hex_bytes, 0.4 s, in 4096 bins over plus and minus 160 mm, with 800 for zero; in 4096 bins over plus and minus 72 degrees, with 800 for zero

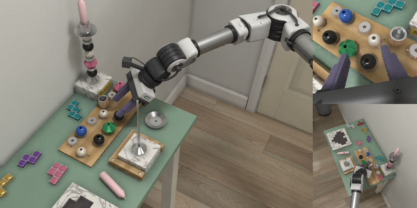R -105 906 791, -68 71 -17, -23 0 97, 52. Camera 977, 1 75 66, 100 -1 0

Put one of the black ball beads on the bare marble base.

7DF7FD8248048017FF99C
